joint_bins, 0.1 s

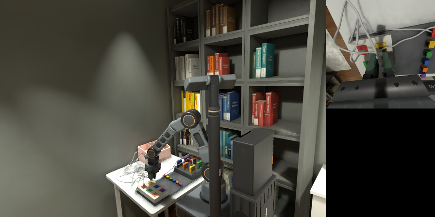R joints -24 15 123 0 32 25, 425 162 96, 15 6 -99, -1 -100 -7, 15. Torso joints 401. Base. Camera -495 832 762, 74 -65 -18, -67 -74 -6

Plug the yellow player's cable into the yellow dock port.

132 129 130 142 124 113 15 128 128 128 128
